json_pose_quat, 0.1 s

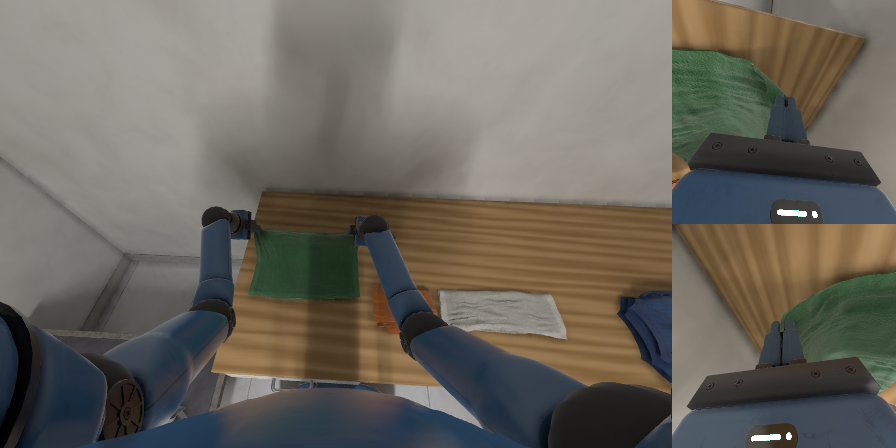R 650 -40 932, 47 19 -86, -88 6 -46, 6. L 651 326 940, 46 -20 -86, 88 5 46, 3. Base. Head 3 54. Camera 103 4 1757, 58 3 -81, 5 -100 0
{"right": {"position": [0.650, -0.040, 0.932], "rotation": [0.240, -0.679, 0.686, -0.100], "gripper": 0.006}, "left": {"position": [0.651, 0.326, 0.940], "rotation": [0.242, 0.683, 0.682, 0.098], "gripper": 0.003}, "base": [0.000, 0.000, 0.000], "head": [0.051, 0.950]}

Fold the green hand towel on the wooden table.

{"right": {"position": [0.656, -0.041, 0.927], "rotation": [0.245, -0.680, 0.684, -0.104], "gripper": 0.000}, "left": {"position": [0.657, 0.326, 0.935], "rotation": [0.242, 0.684, 0.681, 0.104], "gripper": 0.001}, "base": [0.000, 0.000, 0.001], "head": [0.050, 0.950]}
